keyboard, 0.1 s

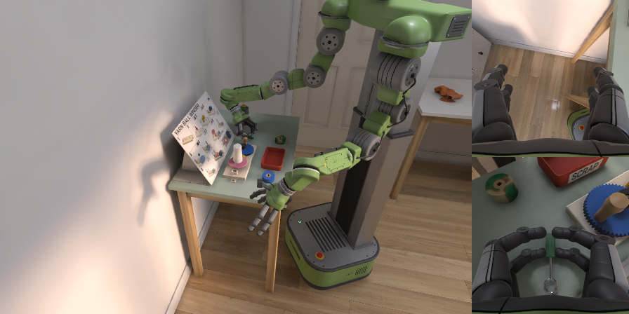R 58 872 1347, 49 71 -51, -72 0 -70, 6, tips 19 -12 129, 18 10 128, -18 14 129, -18 -14 130. L 48 778 704, -60 80 5, 8 0 100, 126, tips 18 74 147, 18 -74 147, -18 -74 147, -18 74 147. Base. Camera 902, -2 60 80, 100 3 0

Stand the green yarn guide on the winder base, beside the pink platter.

R> r1 x1
